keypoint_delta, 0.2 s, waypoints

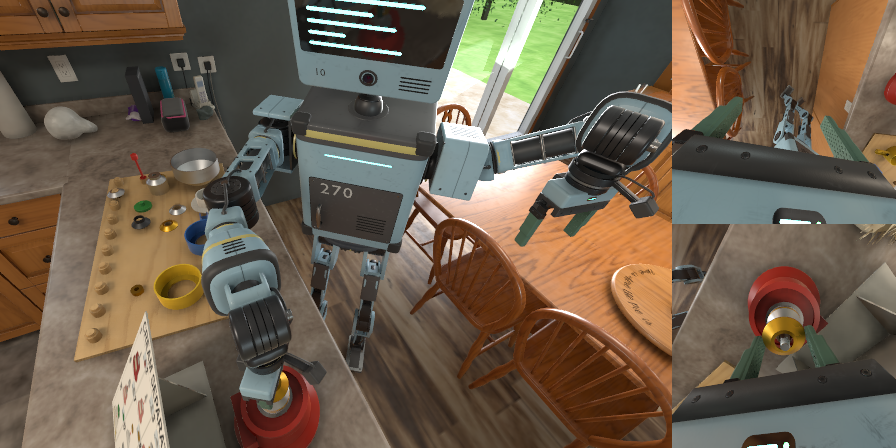R -79 613 213, 0 100 -1, -15 -1 -99, 57. L 437 409 427, 0 100 0, -96 0 -28, 110. Base. Camera 797, 4 69 72, 100 -6 0

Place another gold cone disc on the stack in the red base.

R500524500499499494500499504 L500500500 B500500500
